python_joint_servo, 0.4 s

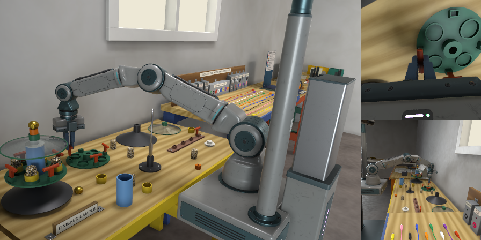R joints -11 64 19 48 -17 70 39, 721 217 77, -1 1 -100, -24 -97 -1, 10. Torso joints 460. Base. Camera -296 884 570, 56 -78 -29, -80 -60 7
arm.servo_j([-0.186, 1.114, 0.328, 0.842, -0.300, 1.225, 0.678])
arm.gripper.move(0.010)
torso.move(0.460)
base.move(0.000, 0.000, 0.000)

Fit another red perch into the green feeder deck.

arm.servo_j([-0.189, 1.127, 0.327, 0.834, -0.302, 1.221, 0.674])
arm.gripper.move(0.000)
